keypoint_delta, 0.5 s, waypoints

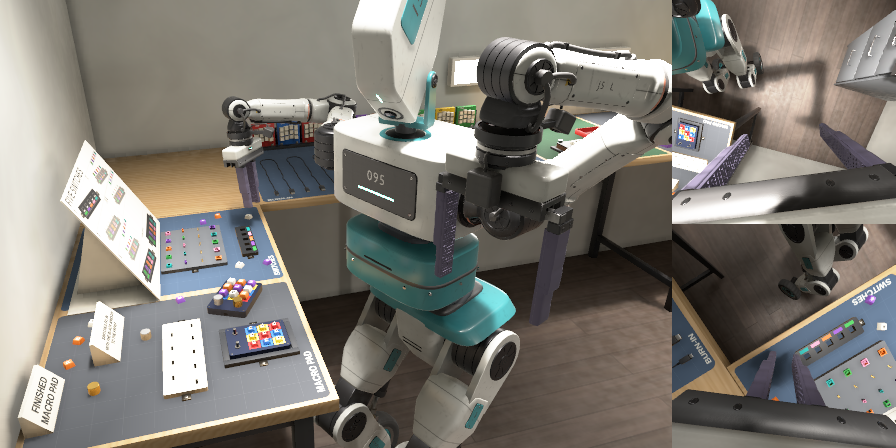R -244 618 1443, 9 99 -4, -40 0 -92, 30. L 182 366 580, 0 100 0, 65 0 -76, 128. Base. Camera 1492, 0 43 90, 100 1 0

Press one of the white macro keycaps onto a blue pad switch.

R495535538502499500497499502 L500500500 B500500500
